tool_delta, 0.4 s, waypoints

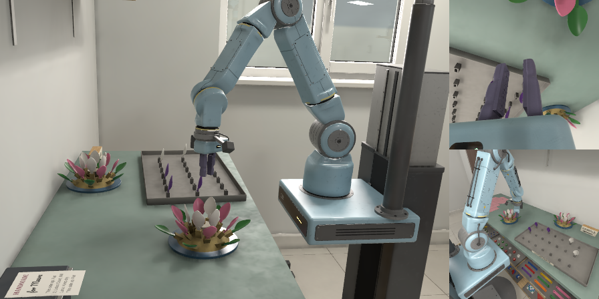R -38 373 1119, -3 100 -8, -62 -8 -78, 19. Base. Camera 508, 1 27 96, 100 -4 0

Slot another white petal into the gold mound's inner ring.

R389406493499494532500
